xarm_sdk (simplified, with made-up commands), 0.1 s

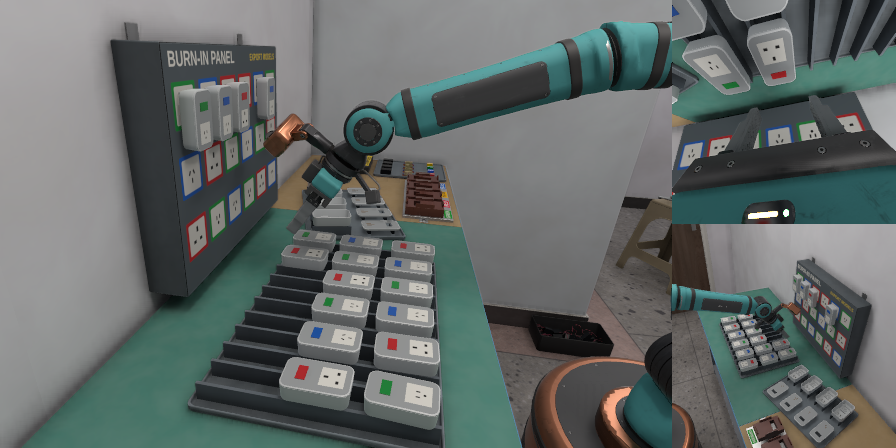R 797 -315 128, 51 -22 -83, 40 92 0, 68. Camera 927 427 437, -24 -89 -39, -97 25 4
arm.set_servo_cartesian([797.0, -315.3, 128.0, -180.0, 34.0, 156.4])
arm.set_gripper_position(525)

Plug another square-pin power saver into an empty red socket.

arm.set_servo_cartesian([799.4, -312.4, 100.8, -180.1, 24.6, 156.4])
